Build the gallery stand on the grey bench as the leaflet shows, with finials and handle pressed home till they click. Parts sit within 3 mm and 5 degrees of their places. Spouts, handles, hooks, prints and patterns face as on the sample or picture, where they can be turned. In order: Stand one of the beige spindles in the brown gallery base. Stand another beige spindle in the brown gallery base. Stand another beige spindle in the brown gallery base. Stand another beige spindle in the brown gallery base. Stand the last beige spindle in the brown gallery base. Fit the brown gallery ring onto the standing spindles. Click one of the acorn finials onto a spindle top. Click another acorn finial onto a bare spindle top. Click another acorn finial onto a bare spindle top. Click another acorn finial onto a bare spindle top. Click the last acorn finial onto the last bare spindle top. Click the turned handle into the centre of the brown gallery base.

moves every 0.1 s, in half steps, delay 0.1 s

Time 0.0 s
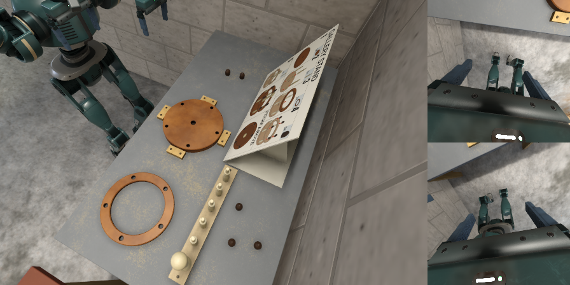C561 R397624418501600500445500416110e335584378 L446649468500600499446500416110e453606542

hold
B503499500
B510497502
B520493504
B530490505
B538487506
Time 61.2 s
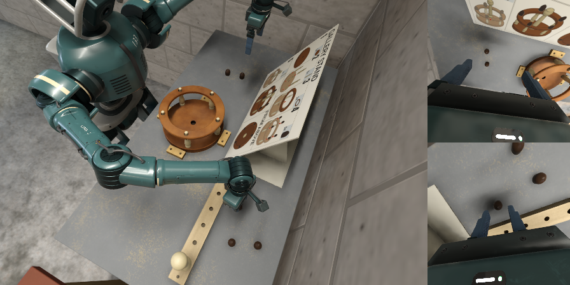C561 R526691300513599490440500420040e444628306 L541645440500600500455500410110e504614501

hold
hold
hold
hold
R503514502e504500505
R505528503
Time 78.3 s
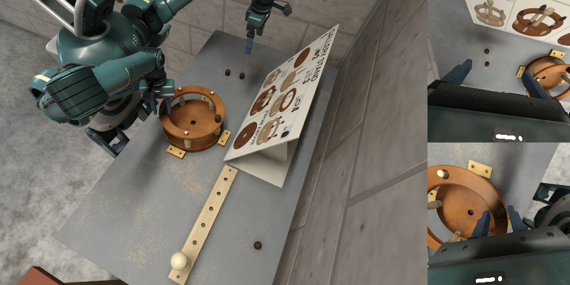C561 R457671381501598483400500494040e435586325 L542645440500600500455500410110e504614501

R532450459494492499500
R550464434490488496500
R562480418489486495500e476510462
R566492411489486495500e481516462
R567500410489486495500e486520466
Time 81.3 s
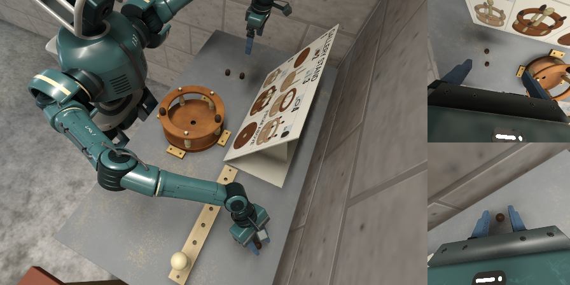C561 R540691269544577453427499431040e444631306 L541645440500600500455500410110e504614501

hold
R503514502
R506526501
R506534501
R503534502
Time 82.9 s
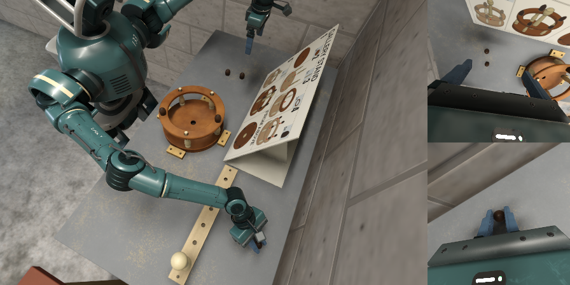C561 R541701269544577453427499431024e447637308 L541645440500600500455500410110e504614501

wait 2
R498478503
R491454511
R478436529502504501500
R466430547e465440474
R458432561500504500500e457440474
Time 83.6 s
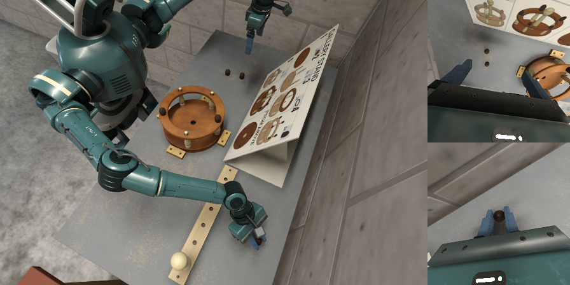C561 R538691273543577453426500433024e441627304 L541645440500600500455500410110e504614501

R452440567500504500500
R449446572500506500500
R447452575
R446458577502504501500
R445460579502506501500
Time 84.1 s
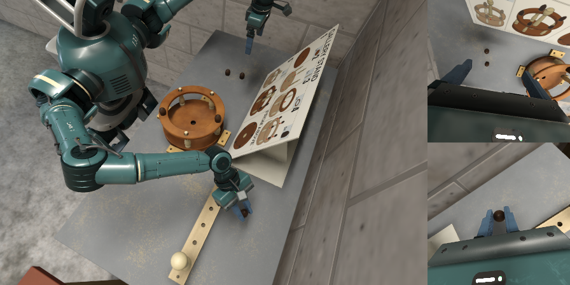C561 R525675293542576451424500435024e431613300 L541645440500600500455500410110e504614501

R444464580
R444466580500504500500
R444468580500506500500e491460515
R443470582501506503500
R442472584501506503500
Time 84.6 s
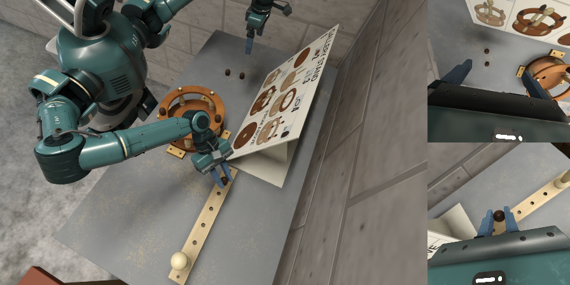C561 R510666315540576449421500439024e428602303 L541645440500600500455500410110e504614501

R442474584
R442478584500504500500
R442480584500506500500
R443480585502506501500e514466542
R442482587502504501500e513456552
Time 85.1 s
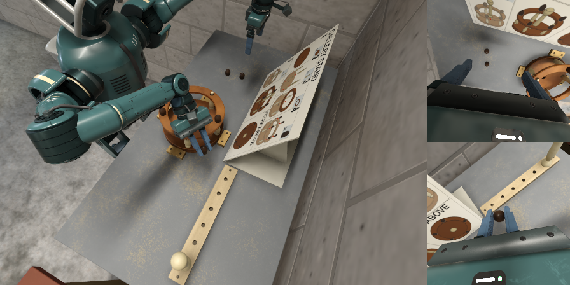C561 R494659338538576447418500442024e430594311 L541645440500600500455500410110e504614501

R442490584502504501500e514458558
R445496579500504500500e519468556
R461510556e522486541
R478522531501502503500
R492520514
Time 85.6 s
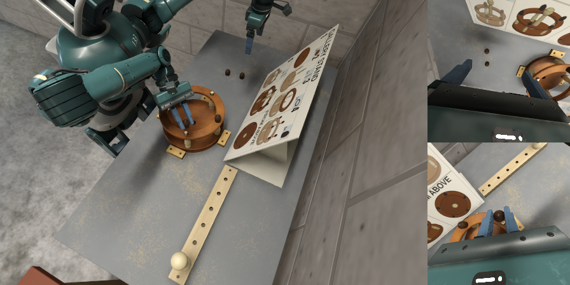C561 R481658357536576446417500445024e435587323 L541645441500600500455500410110e504614501

R497508505
R499502502
hold
hold
R502520501
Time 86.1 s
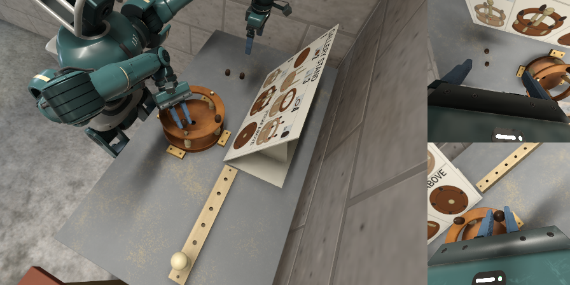C561 R480660358535577446417500445024e436587324 L541645440500600500455500410110e504614501

R502538501
R502540501
R500536500
R500530500
R500522500
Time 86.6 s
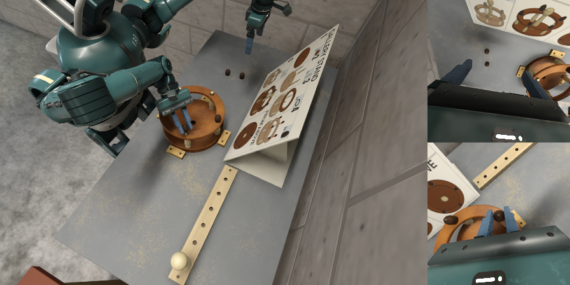C561 R480670358535577446417500445024e441592325 L541645440500600500455500410110e504614501

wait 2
R500506500
hold
R500504500
R500494500
R500482500
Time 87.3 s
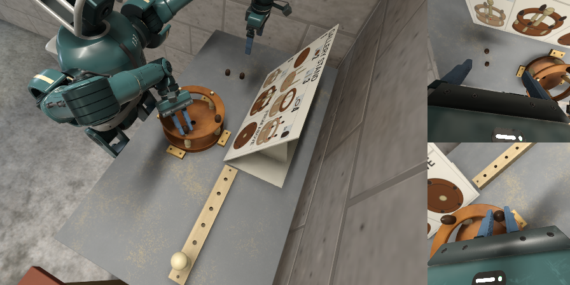C561 R480671358535576446417500445024e441592325 L541645440500600500455500410110e504614501

R501468498
R498462499
R498464499
R500470500
R501482498e487486502
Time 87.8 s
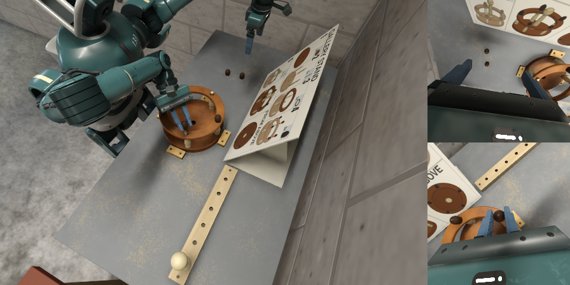C561 R480662358535577446417500445024e436588324 L541645440500600500455500410110e504614501

R500492500e492490502
hold
hold
hold
R500516500
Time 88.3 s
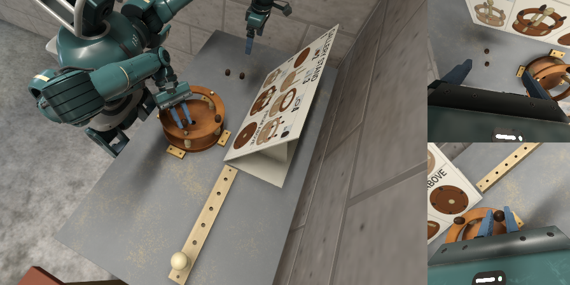C561 R480660358535577446417500445024e435587324 L541645440500600500455500410110e504614501

R502532501
R502538501
R499536502
R499526502
R500518500
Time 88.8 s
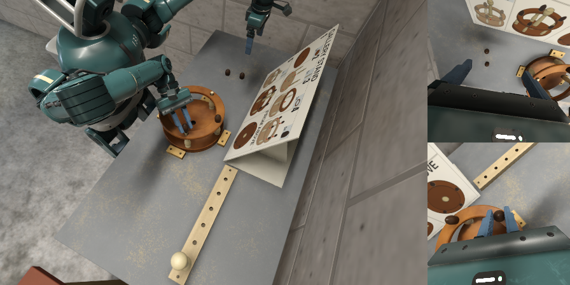C561 R480669358535577446416500445024e440591325 L541645440500600500455500410110e504614501

R500514500
R500512500
hold
hold
hold
R500494500
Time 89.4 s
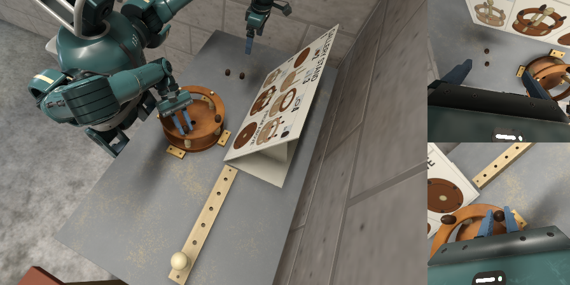C561 R480671358536576446416500445024e441592326 L541645440500600500455500410110e504614501

R500482500
R501468498
R498462499
R498464499
R499470497
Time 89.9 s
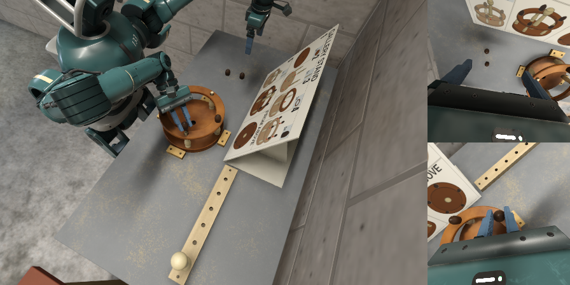C561 R480663358535577447417500445024e437589324 L541645440500600500455500410110e504614501

R501482498
R500492500
hold
hold
hold
R503520499
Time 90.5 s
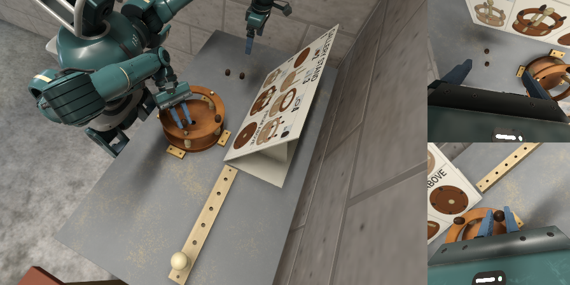C561 R480660358535577446417500445024e436588324 L541645440500600500455500410110e504614501

R504538498
R504544498e518512509
R501538498
R500530500
R500522500
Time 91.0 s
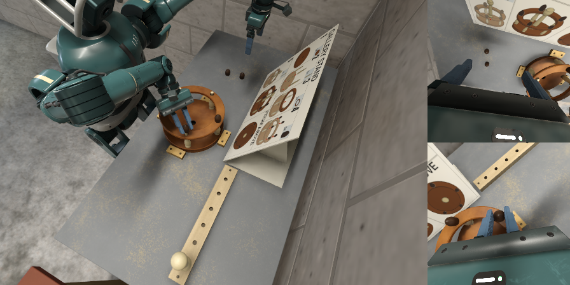C561 R481670357535577446416500445024e440591325 L541645440500600500455500410110e504614501

R500512500
hold
hold
R500506500
R500514500
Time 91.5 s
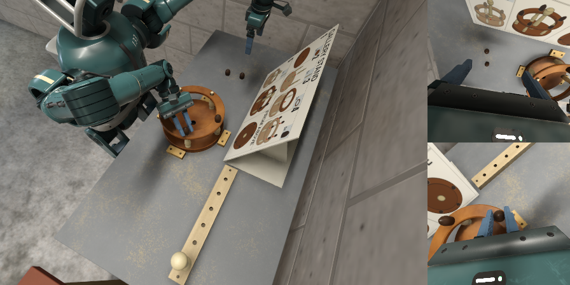C561 R481672357535577446416500445024e441592326 L541645440500600500455500410110e504614501

R500516500
R500514500
R500514500
hold
hold
R500508500
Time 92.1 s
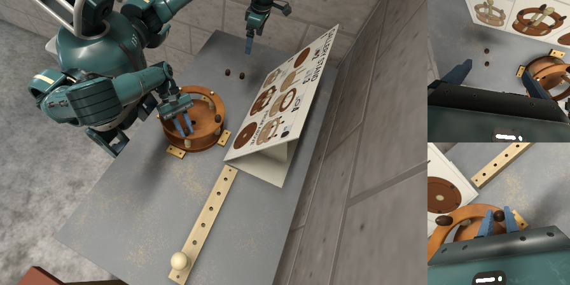C561 R481673357536576446416500445024e443593326 L541645440500600500455500410110e504614501

R500504500502500501517
R501502498
hold
hold
hold
hold
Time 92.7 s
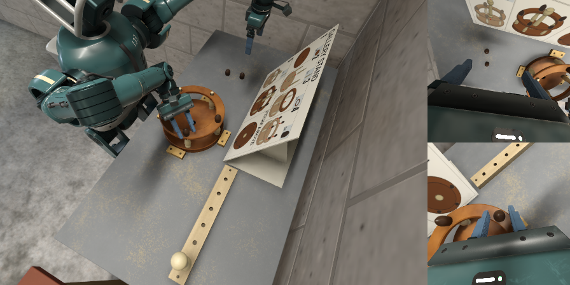C561 R481674357535576446416500445041e442593326 L541645440500600500455500410110e504614501

R500478500 L498516511500500500460
R500458500502500501500 L496536521500500500460
R499456502507496504500 L495558532500500500460
R496464500513494510500 L496576537500500500460
R492472498520492517500 L496584537500502500460
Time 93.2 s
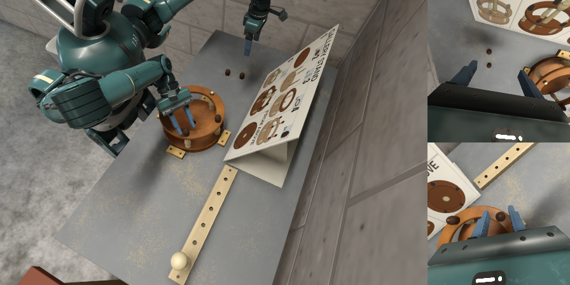C561 R480665357534580451418500443041e436590321 L541657447500600500456500410081e502621508

R489478495522490521500 L494586536500502500460
R484482492524488522500 L495588532e476528535
R480484490524488522500 L495590527
R480486487526488523500 L496590521
R478488486526488523500 L497588517
